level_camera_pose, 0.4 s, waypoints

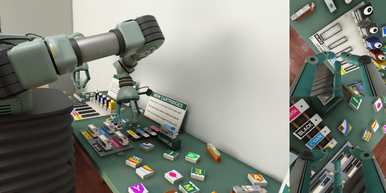R -37 321 770, 18 89 -41, -60 -23 -76, 32, tips 0 -24 147, 21 12 147, -21 12 146. L -345 261 1131, 0 100 0, 83 0 55, 17, tips 0 16 147, 14 -8 147, -14 -9 146. Base. Camera 390, 1 26 97, 100 -5 0
R491580442518589459440477424032t500500500i500500500m500500500 L414565533500600500583500555017t500500500i500500500m500500500 B500500500

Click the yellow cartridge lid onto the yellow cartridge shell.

R493584445527587459452475416032t500499501m500500501
